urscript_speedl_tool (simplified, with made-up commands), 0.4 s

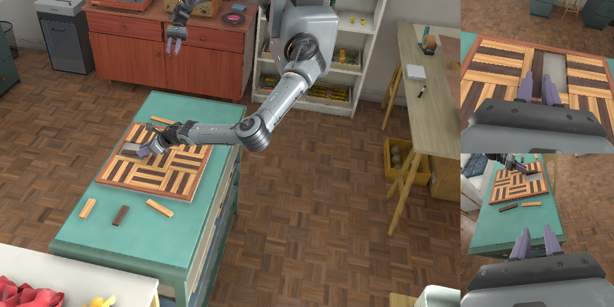R -245 1017 1862, -18 57 -80, -98 0 22, 29. L -320 1167 1299, -77 62 18, 24 1 97, 22. Base. Camera 1234, 2 67 74, 100 -4 0

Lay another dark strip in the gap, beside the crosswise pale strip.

right: speedl(in_tool([0.000, 0.000, 0.000, 0.00, 0.00, 0.00]), a=5)
right: rq_move(175)
left: speedl(in_tool([0.011, -0.001, 0.047, -0.01, 0.01, -0.01]), a=5)
left: rq_move(211)
set_base([0.000, 0.000, 0.000])
